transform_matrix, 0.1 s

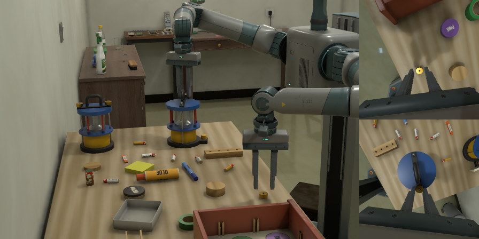R 540 -166 185, 0 0 -100, 78 -63 0, 25. L 487 453 48, 0 0 -100, 93 -37 0, 36. Base. Camera 1109 1728 688, -26 -92 -30, -96 28 -3
right matrix: 0.631 0.776 -0.003 0.540 0.776 -0.631 -0.001 -0.166 -0.002 -0.002 -1.000 0.185; gripper: 0.025
left matrix: 0.365 0.931 -0.001 0.487 0.931 -0.365 -0.003 0.453 -0.004 0.000 -1.000 0.048; gripper: 0.036
base: 0.000 0.000 0.000

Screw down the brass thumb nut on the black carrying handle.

right matrix: 0.952 0.307 -0.004 0.537 0.307 -0.952 0.000 -0.162 -0.004 -0.001 -1.000 0.185; gripper: 0.021
left matrix: 0.365 0.931 -0.001 0.486 0.931 -0.365 -0.003 0.453 -0.004 0.000 -1.000 0.048
